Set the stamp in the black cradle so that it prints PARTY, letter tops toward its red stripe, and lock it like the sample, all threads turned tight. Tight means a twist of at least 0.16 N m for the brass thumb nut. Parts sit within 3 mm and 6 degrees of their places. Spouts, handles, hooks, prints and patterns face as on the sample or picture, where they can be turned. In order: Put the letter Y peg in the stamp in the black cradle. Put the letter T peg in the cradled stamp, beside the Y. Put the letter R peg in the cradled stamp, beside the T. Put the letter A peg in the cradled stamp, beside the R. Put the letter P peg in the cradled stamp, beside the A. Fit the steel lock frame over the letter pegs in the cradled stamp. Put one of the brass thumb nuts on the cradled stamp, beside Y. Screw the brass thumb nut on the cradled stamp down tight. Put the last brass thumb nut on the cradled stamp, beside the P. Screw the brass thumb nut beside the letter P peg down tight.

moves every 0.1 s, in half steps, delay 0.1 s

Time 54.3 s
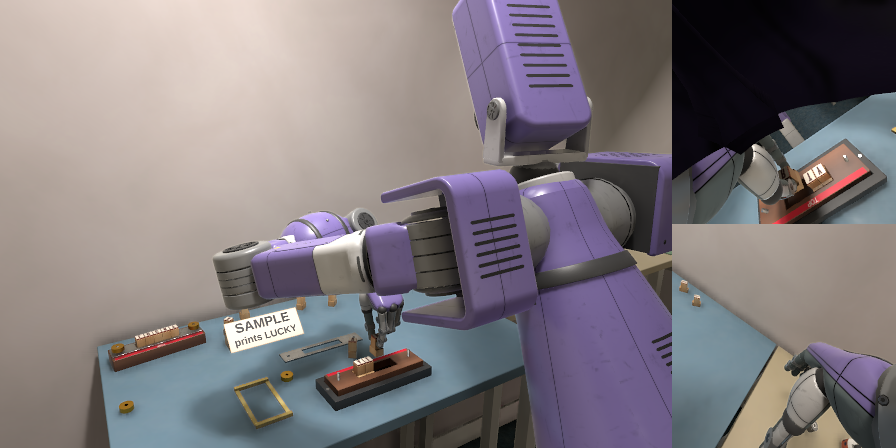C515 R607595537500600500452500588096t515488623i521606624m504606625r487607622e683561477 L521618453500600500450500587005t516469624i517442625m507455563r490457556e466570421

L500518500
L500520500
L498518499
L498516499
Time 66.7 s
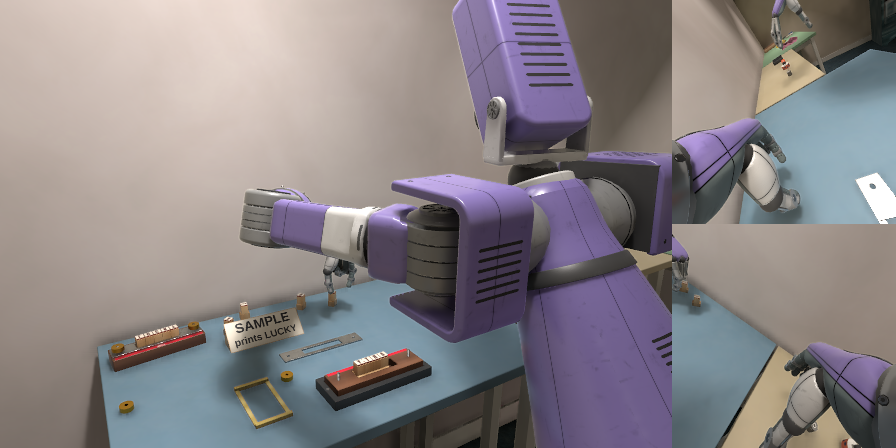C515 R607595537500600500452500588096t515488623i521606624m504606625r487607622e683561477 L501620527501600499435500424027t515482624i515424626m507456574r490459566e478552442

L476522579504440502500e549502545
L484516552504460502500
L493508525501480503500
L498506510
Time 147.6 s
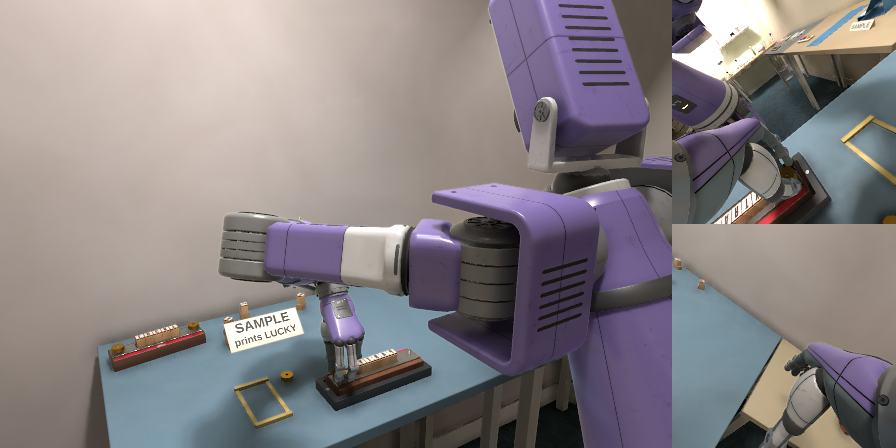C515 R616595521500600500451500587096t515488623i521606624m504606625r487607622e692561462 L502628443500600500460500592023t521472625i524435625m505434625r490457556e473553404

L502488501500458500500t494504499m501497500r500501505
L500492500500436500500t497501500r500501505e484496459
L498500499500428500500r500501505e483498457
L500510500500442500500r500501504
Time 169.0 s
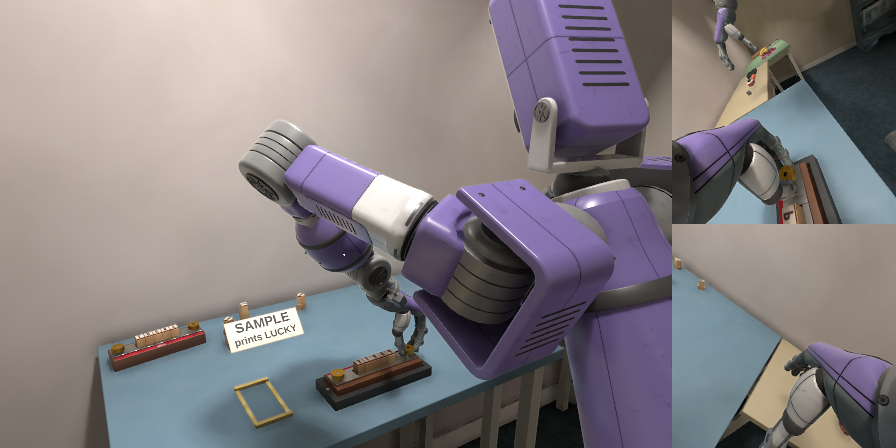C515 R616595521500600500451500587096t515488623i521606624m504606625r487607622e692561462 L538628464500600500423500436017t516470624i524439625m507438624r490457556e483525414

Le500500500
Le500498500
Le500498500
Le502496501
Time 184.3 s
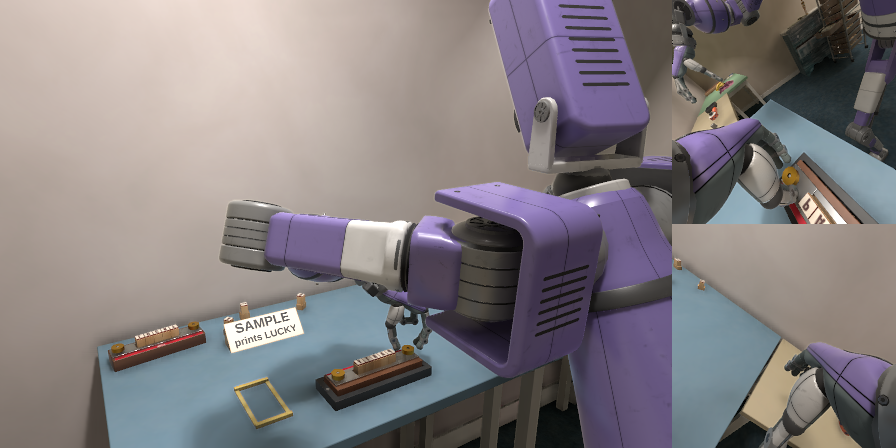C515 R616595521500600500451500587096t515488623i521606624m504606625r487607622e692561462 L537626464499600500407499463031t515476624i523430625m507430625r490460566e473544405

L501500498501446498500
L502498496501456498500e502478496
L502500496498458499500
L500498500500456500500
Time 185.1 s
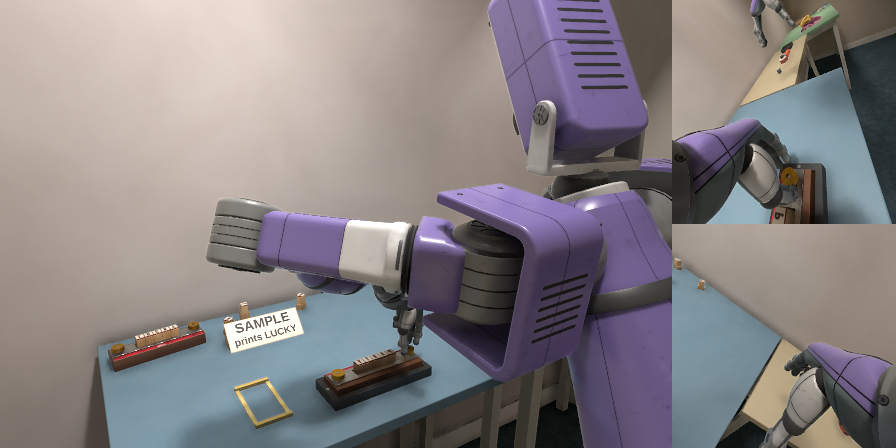C515 R616595521500600500451500587096t515488623i521606624m504606625r487607622e692561462 L537626463500600499468499405031t515476624i523430625m507430625r490460566e471554401

L499500502502396501500
L502500501500396500500e550548577
L503504499499402502500
L502508501499426502500
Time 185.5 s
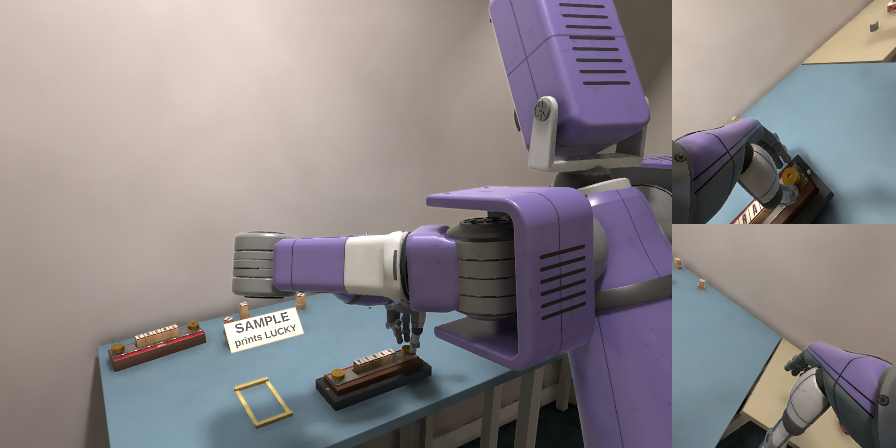C515 R616595521500600500451500587096t515488623i521606624m504606625r487607622e692561462 L537625464501600500544500410031t515476624i523430625m507430625r490460566e480565414

L500514500499456502500t500496500i500504500m500504500e534526536
L501512498499478502500t500495500i500505500m500505500e517510519
L500506500
Lt500496500i500505500m500505500
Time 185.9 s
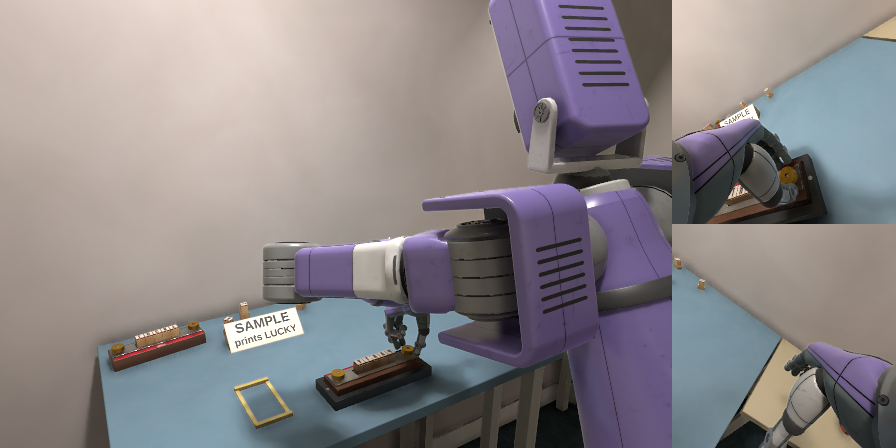C515 R616595521500600500451500587096t515488623i521606624m504606625r487607622e692561462 L538627464501600501569500428024t515473624i523434625m507434625r490460566e485569419

L500502500499506502500t500501500i500505500m500505500
L500500500500520500500i500505500m500505500
L500500500498542499500t500497499i500501499m499501499
L501502498498572499500t501491498i500501499m499501499r500500499e455462450
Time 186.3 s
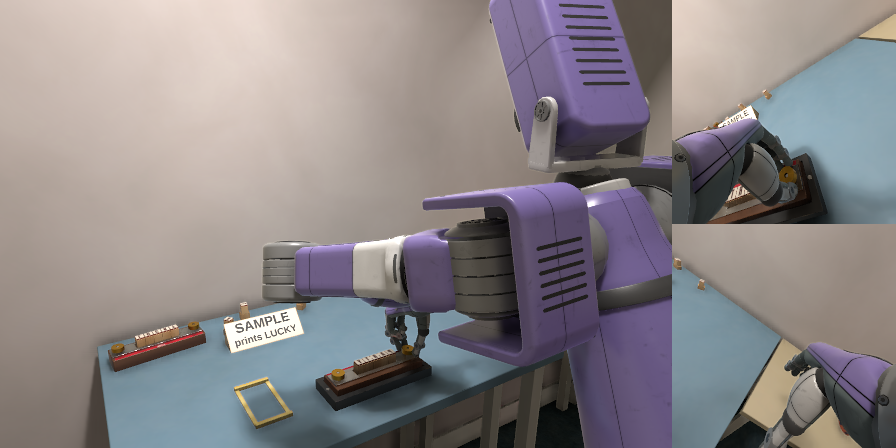C515 R616595521500600500451500587096t515488623i521606624m504606625r487607622e692561462 L537628464500600500560500420021t515474624i524438626m507439626r490460566e482567416

L500500500500596500500t501486497i500503499m500501499r500500497
L500500500500606500500i499504499m500503499e447448424
L498500499501606498500t499489497i499505498m500504498r500500497e465442439
L501500498499604497500i499506498m500505498r500500497
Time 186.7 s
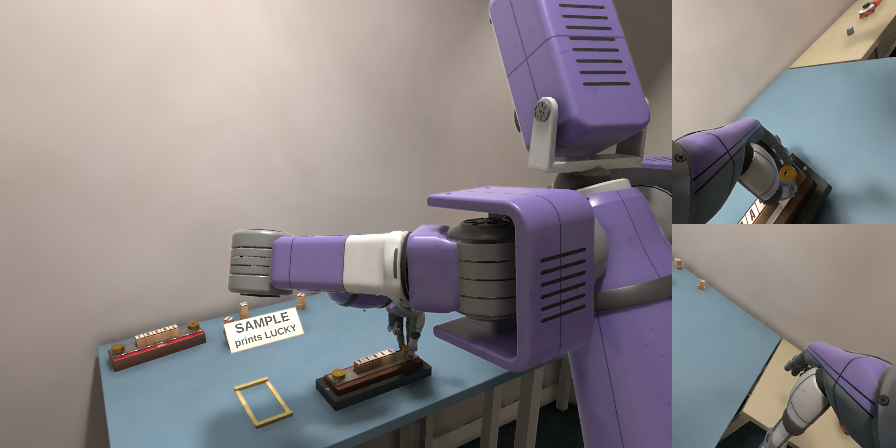C515 R616595521500600500451500587096t515488623i521606624m504606625r487607622e692561462 L538628464499600499494499400018t516470624i524437625m506437625r490460563e472555402

L501500498499596497500e497420496
L499498502501566498500r500500497
L498498504501540498500
L500500500501530498500r500499497
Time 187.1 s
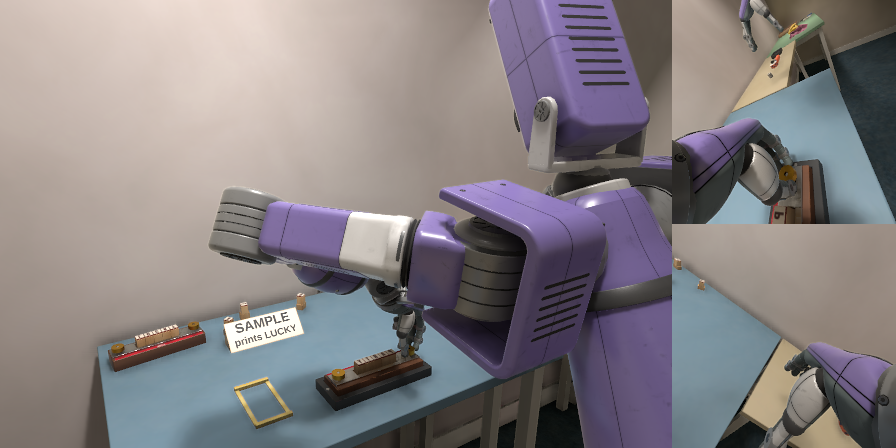C515 R616595521500600500451500587096t515488623i521606624m504606625r487607622e692561462 L538628464500600500438500421018t515470624i524437625m506437625r490460560e473541404

L501500498500528500500t499493499i499504499m500504499
L499498502499526502500r500499498e529444533
L499498502500528500500r500499499
L499500502500528500500r500499499
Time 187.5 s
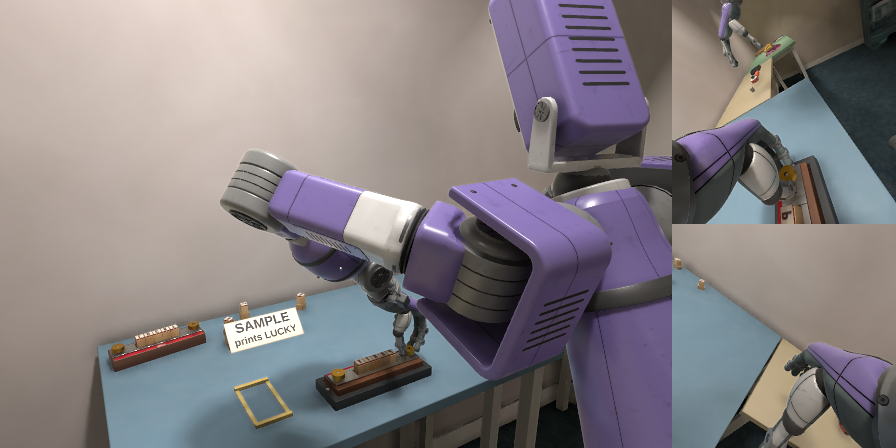C515 R616595521500600500451500587096t515488623i521606624m504606625r487607622e692561462 L537628464500600500423500436018t515471624i524437625m506437625r490459557e478532410

L500500500500542500500r500499499e471582473
L500500500500562500500t499491498r500499499e473608474
L498500499500572500500t500490497i499505499e492596494
L498500499500584500500t500489496m500505498
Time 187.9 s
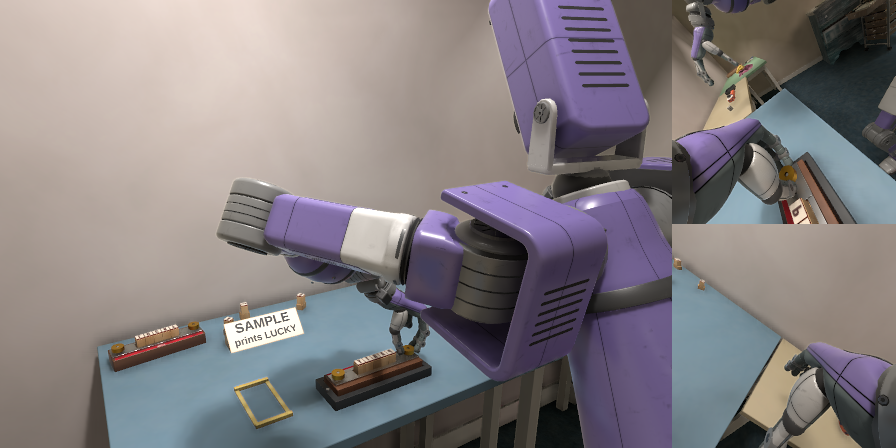C515 R616595521500600500451500587096t515488623i521606624m504606625r487607622e692561462 L538628464500600500405500469018t515471625i524437625m506438625r490457556e474551406

L500500500500596500500t499490497i499506498
L500500500501602498500i499507498e544520567
L500500500500606500500
L500500500500608500500e562502575
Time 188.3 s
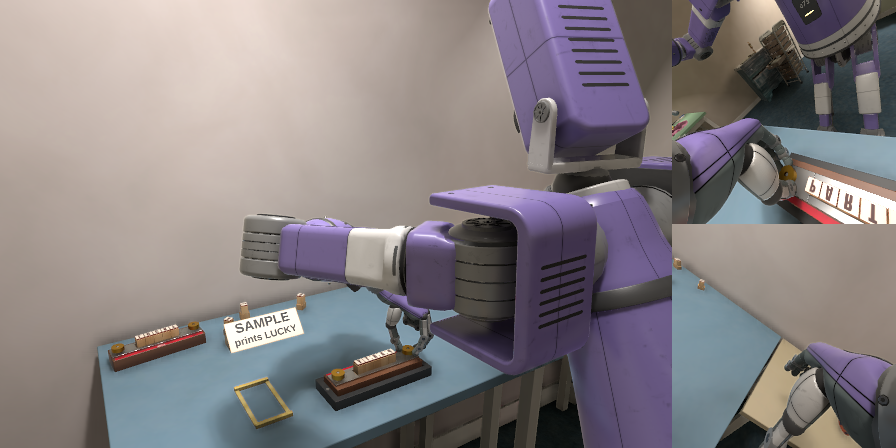C515 R616595521500600500451500587096t515488623i521606624m504606625r487607622e692561462 L537628464501600500405500531018t515470624i524437625m506437625r490457556e479556416

L500500500500608500500
L500498500501606503500e565492564
L500500500501604503500e562478556
L499500502501606503500
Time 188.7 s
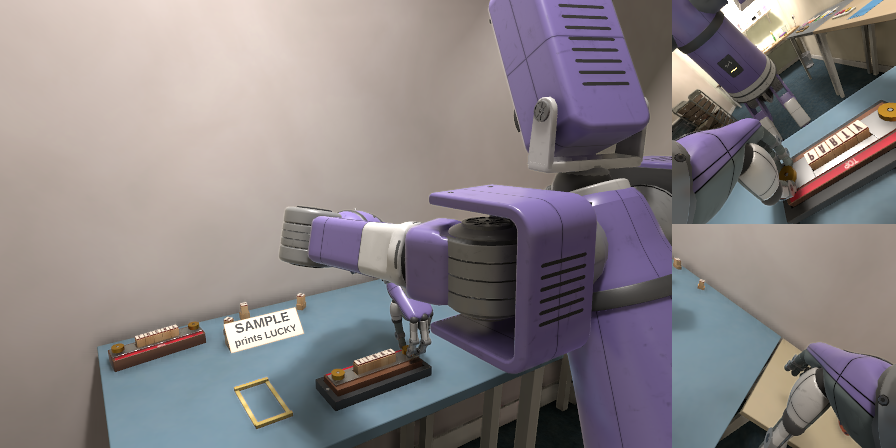C515 R616595521500600500451500587096t515488623i521606624m504606625r487607622e692560462 L538628464501600500466501594018t515471624i524438625m506438625r490457556e496555433

L499498502503604504500t500491498i499505499m500504499e547480536
L499498502502582501500t500496499i499502499m500502499
L499498502501556503500t500501500i500499500m500499500
L498500499501528503500i500499500
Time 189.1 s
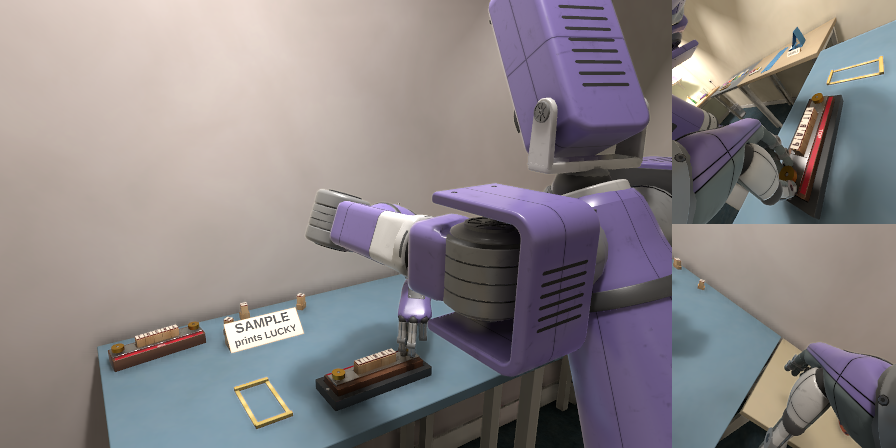C515 R616595521500600500451500587096t515488623i521606624m504606625r487607622e692561462 L538628464501600500533500595019t515471624i524437625m506437625r490457556e503553439

L498500499500510500500t500502500i500498500m500498500
L498500499500502500500t500502500i500498500m500498500
Lt500504500i500495500m500495500
Li500495500m500495500r500502505
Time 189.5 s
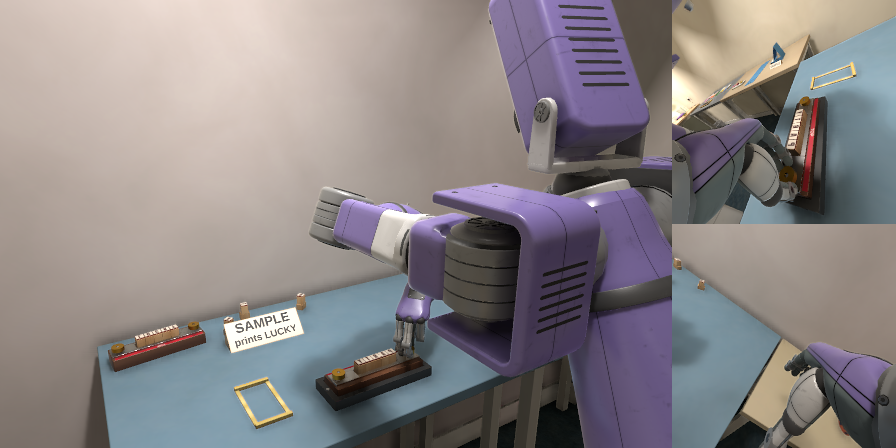C515 R616595521500600500451500587096t515488623i521606624m504606625r487607622e692561462 L538628464500600500541500591024t515474624i524435625m506435625r490457556e504552439

Lt500502500r500501505
Lr500501505
L499496502500490500500r500501505
L500488500500476500500r500501505e495494497
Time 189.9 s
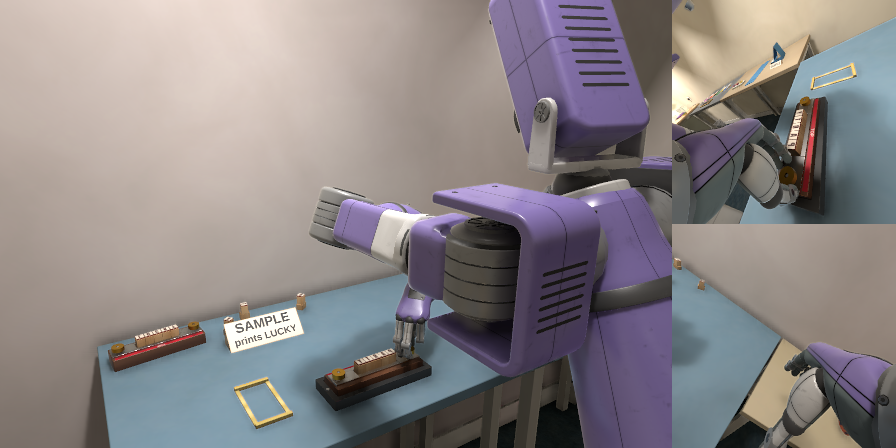C515 R616595521500600500451500587096t515488623i521606624m504606625r487607622e692561462 L537628464500600500540500592031t515476624i524430625m506430626r490459561e503552439

L500486500500450500500e485496491
L500494500500420500500e470506479
L500500500500402500500
L500500500500394500500e445512457
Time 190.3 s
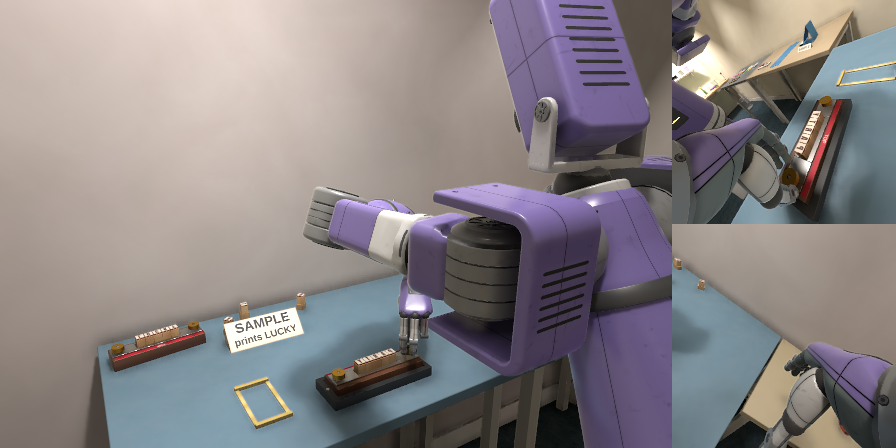C515 R616595521500600500451500587096t515488623i521606624m504606625r487607622e692561462 L538626464500600500494500600031t515476624i524430625m506430626r490460566e497553434

L500500500501394498500
L500500500501396498500e436502439
L498500499500398500500
L498500499500394500500e439492427
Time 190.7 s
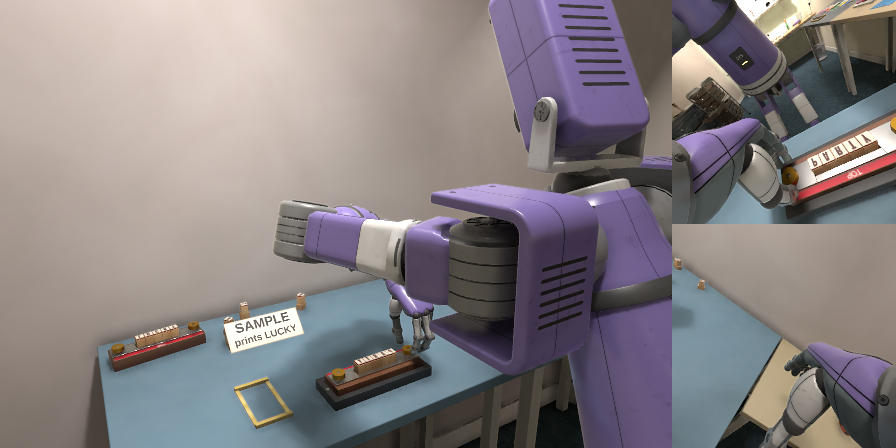C515 R616595521500600500451500587096t515488623i521606624m504606625r487607622e692561462 L537626464500600500424500564031t515476624i524430625m506430626r490460566e484554422

L501500498501396498500
L501498498501394498500e453476427
L500500500501402498500
L500500500500414500500e479456459
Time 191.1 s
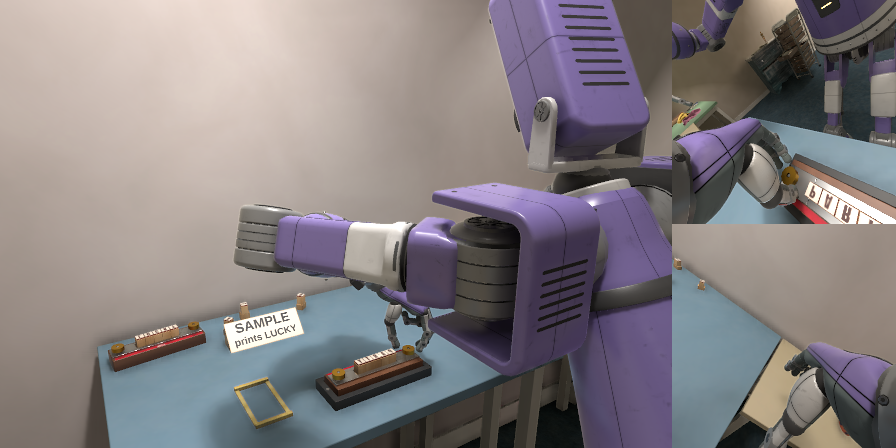C515 R616595521500600500451500587096t515488623i521606624m504606625r487607622e692561462 L537626464500600500400500500031t515476624i524430625m506430626r490460566e476551410

L503500499500422500500e496434485
L502498501502436501500e510418507
L501498498501450498500
L502500496499460497500e500486496
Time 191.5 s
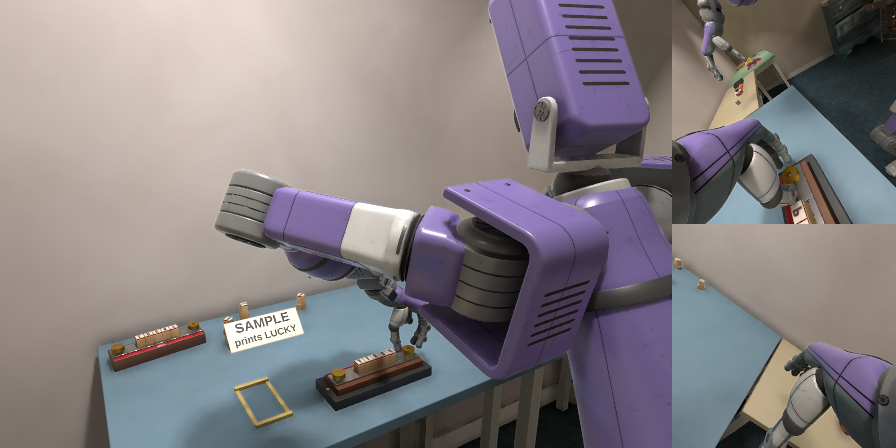C515 R616595521500600500451500587096t515488623i521606624m504606625r487607622e692560462 L537626464499600500420499440031t515476624i524430625m506430626r490460566e475535407

L501500498498462499500
L499500502500460500500
L499500502502448501500
L500502500499426502500
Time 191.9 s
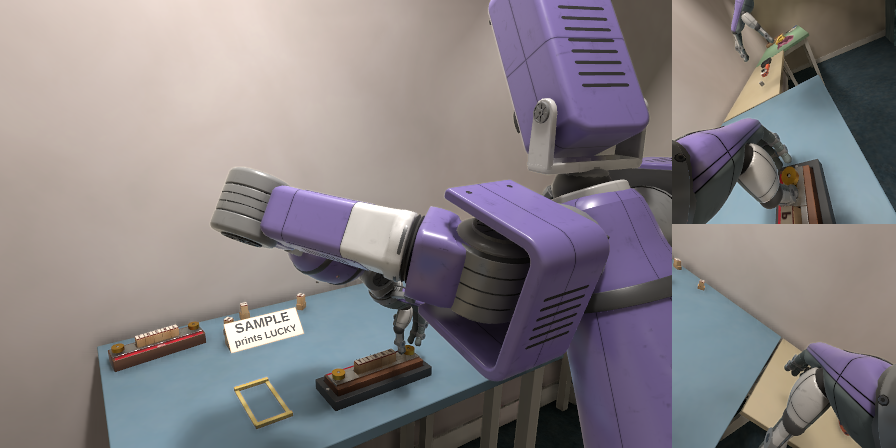C515 R616595521500600500451500587096t515488623i521606624m504606625r487607622e692561462 L538626463500600499441499419031t515476624i524430625m506430626r490460566e471545401

L499500502500408500500e503572504
L498498504502398501500
L500498504502394501500e535552563
L502500501502394501500
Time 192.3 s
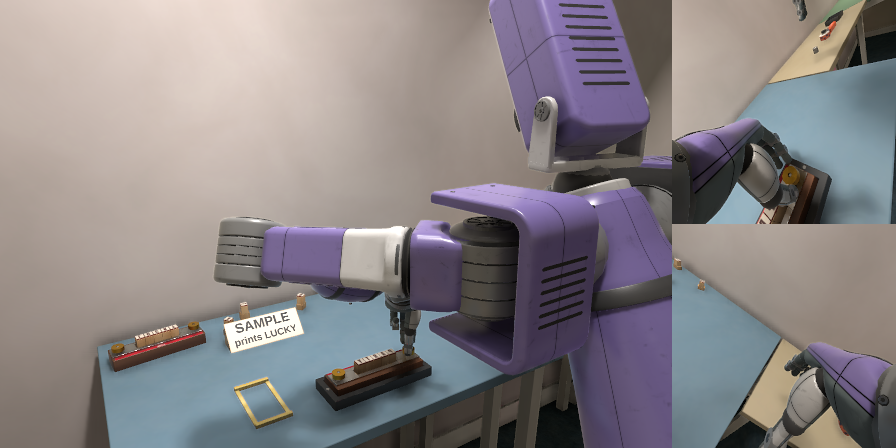C515 R616595521500600500451500587096t515488623i521606624m504606625r487607622e692560462 L537626464501600499508499400031t515476624i524430625m506430626r490460566e475559407

L502502501499404502500e555544577
L501510498499428502500
L501514498499456502500t500496500i500504500m500504500
L501512498499480502500t500495500i500505500m500505500
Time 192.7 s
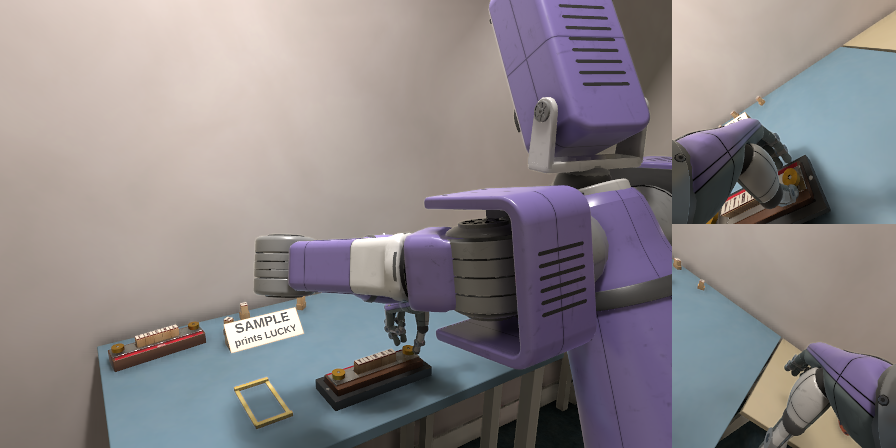C515 R616595521500600500451500587096t515488623i521606624m504606625r487607622e692560462 L537627464501600500565500424031t515476624i524430625m506430626r490460566e484568419

L500506500i500505500m500505500
Lt500501500i500506500m500506500
L500500500500506500500t500501500i500505500m500506500
L500502500500520500500i500506500m500506500
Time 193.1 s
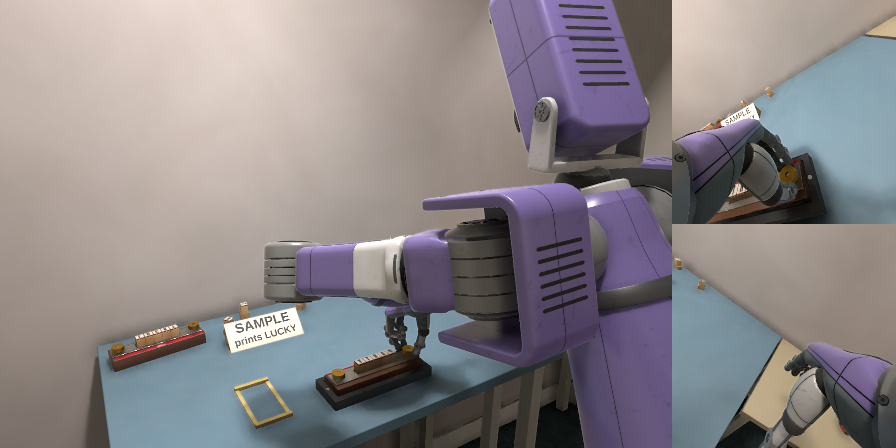C515 R616595521500600500451500587096t515488623i521606624m504606625r487607622e692560462 L537628464500600500569500427022t515473624i524436626m506436626r490460566e485568419

L500502500500542500500t500499500i499502500m500501500e474476475
L500500500498572499500t501494499i499503499m500501499
L503500499498596499500t501489498i499504498m500502498r500500497e448454431
L501500498500604500500t501487497i499507498m500504498e454448430
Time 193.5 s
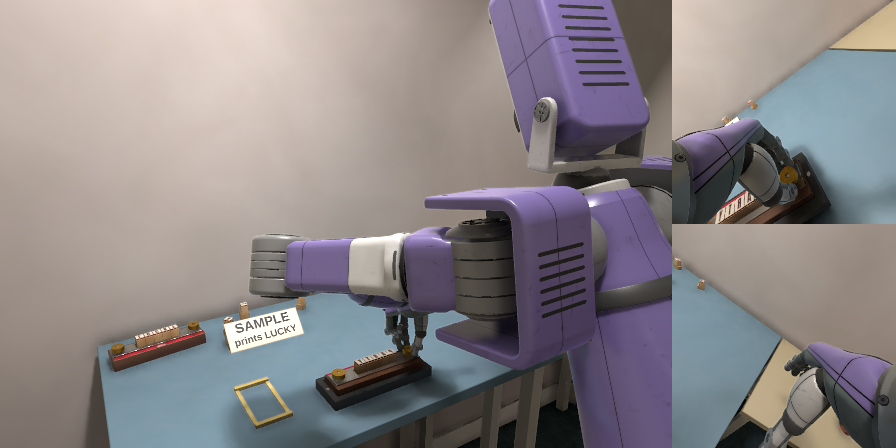C515 R616595521500600500451500587096t515488623i521606624m504606625r487607622e692560462 L537628464500600499533499406019t515473624i524438626m506440625r490460566e476561409

L501500498501606498500t500489497r500500497
L501500498499604497500t500489497i499509497m500506498r500500497e479434464
L501500498501594498500e498414499
L498498499501562498500i498510497r500500497
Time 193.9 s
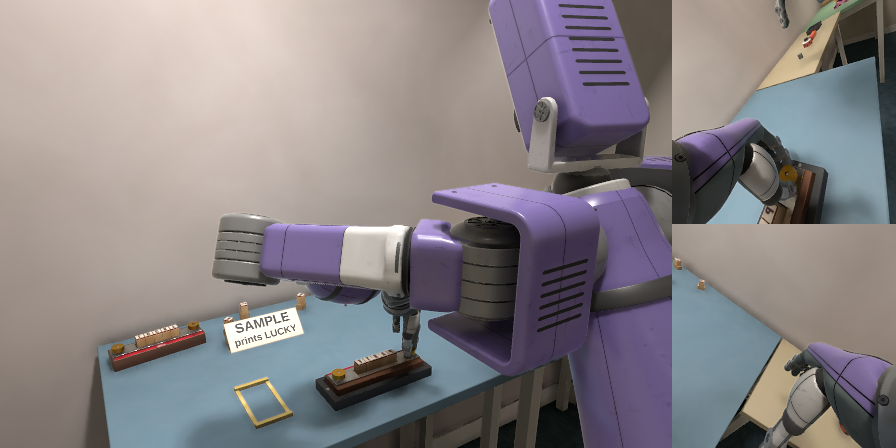C515 R616595521500600500451500587096t515488623i521606624m504606625r487607622e692560462 L538628464500600499457499410017t515471624i524438626m506440625r490460561e472546402

L498498499501532498500r500499497
L500498500500520500500
L500498500498516499500r500499497
L500500500498516499500
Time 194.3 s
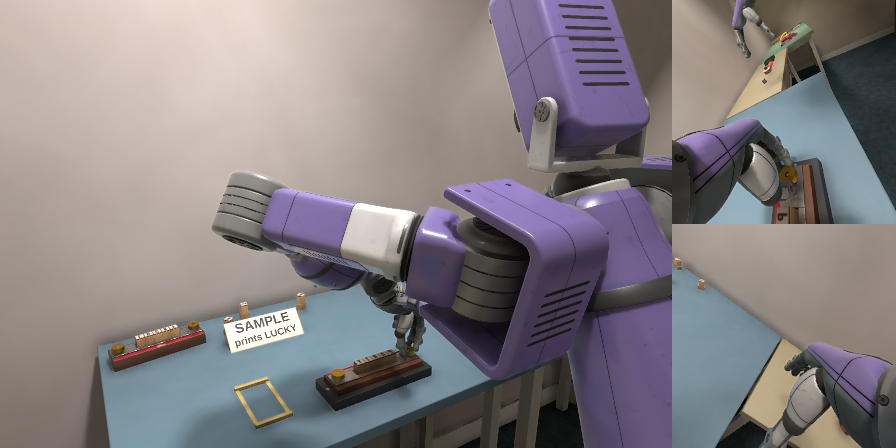C515 R616595521500600500451500587096t515488623i521606624m504606625r487607622e692560462 L538628464500600500435500424017t514472624i524438626m506440625r490459558e474538406

L501500498500518500500
L504500497500520500500t502489497i499508497r500499499
L498500499499518502500e535450534
L495500502499516502500e518478517
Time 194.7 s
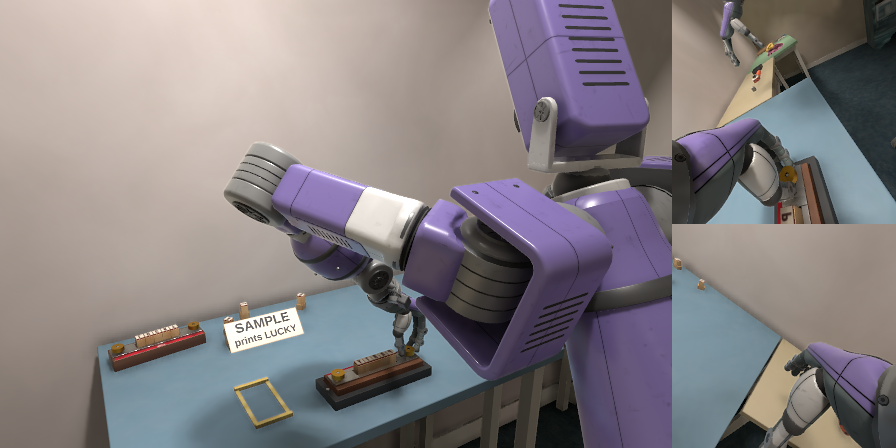C515 R616595521500600500451500587096t515488623i521606624m504606625r487607622e692560462 L538628464500600500425500434017t514472624i524439626m506440625r490458556e481528413

L498498499500516500500e498506499
L501498498500518500500
L501500498500528500500
L500500500500552500500
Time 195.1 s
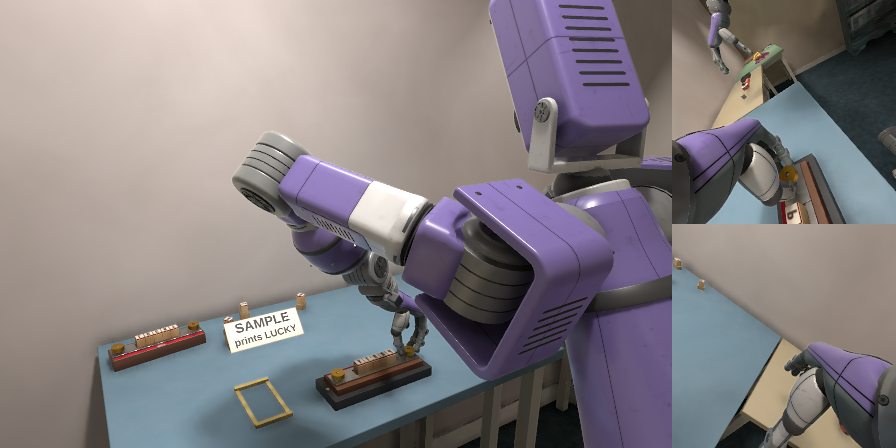C515 R616595521500600500451500587096t515488623i521606624m504606625r487607622e692560462 L538628464500600500416500445017t515472624i524438626m506441625r490457556e477535409

L498498499500570500500
L498498499500584500500e507562519
Re497506501 L498500499500596500500
L498500499500606500500
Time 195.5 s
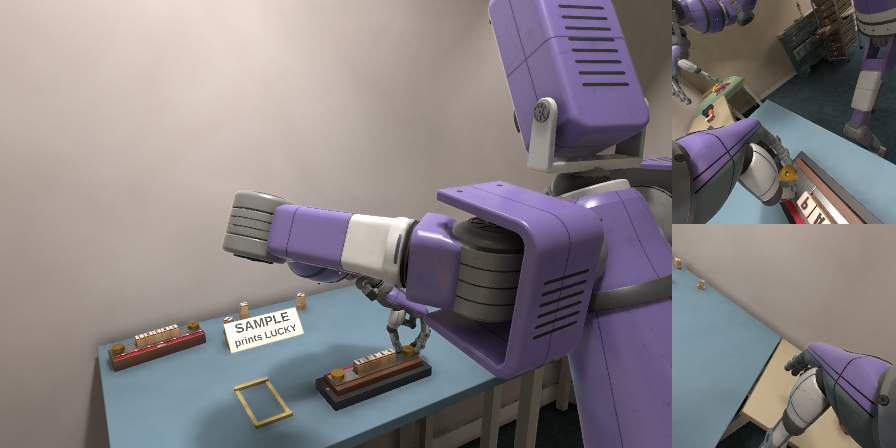C515 R616595521500600500451500587096t515488623i521606624m504606625r487607622e692561462 L538628464500600500400500498017t515471624i524438626m506440625r490457556e477551413

L498500499500606500500e554516574
L498500499500604500500
L498498499500606500500e564500570
L498498499501606503500
